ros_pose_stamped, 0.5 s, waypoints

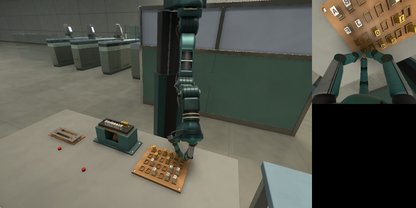R 541 -225 41, -5 -5 -100, -97 24 4, 9, tips 0 -13 152, 12 7 153, -11 6 153. Base. Camera 938 -493 486, -85 30 -43, 33 94 2
pose: {position: {x: 0.5408, y: -0.2254, z: 0.0407}, orientation: {x: 0.618, y: -0.786, z: 0.004, w: 0.034}}
gripper: {position: 0.0092}
thumb: {thumb_x: 0.0000, thumb_y: -0.0129, thumb_z: 0.1524}
index: {index_x: 0.0115, index_y: 0.0066, index_z: 0.1528}
middle: {middle_x: -0.0109, middle_y: 0.0063, middle_z: 0.1526}
base: {forward: 0.0000, left: 0.0000, turn_left: 0.000}

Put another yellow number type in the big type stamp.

pose: {position: {x: 0.5305, y: -0.2354, z: 0.0766}, orientation: {x: 0.618, y: -0.786, z: 0.004, w: 0.034}}
gripper: {position: 0.0000}
thumb: {thumb_x: 0.0000, thumb_y: -0.0092, thumb_z: 0.1512}
index: {index_x: 0.0070, index_y: 0.0039, index_z: 0.1504}
middle: {middle_x: -0.0065, middle_y: 0.0037, middle_z: 0.1502}
base: {forward: 0.0002, left: 0.0000, turn_left: 0.000}
